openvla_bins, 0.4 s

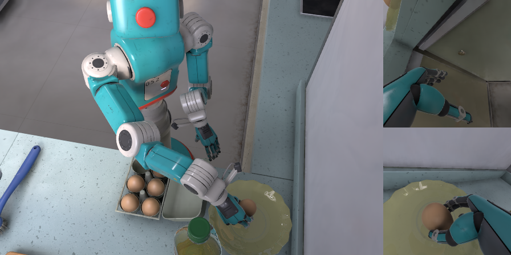R 120 192 818, 43 23 87, 45 79 -43, 34, tips 10 6 82, 16 51 83, 4 49 82, -6 27 40, -14 26 36. L 37 66 1083, -2 56 83, -56 -69 46, 63, tips 10 8 81, 14 -69 82, 3 -70 83, -8 -70 80, -19 -69 68. Camera 1626, 2 -56 -83

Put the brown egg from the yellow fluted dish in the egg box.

127 126 125 128 128 128 77 128 128 128 128 128 128 128 128 128 128 128 128 128 128 128 128 128 128 128 128 128 255 128 128 128 128 128 128 128 128 128 128 128 128 128 128 128
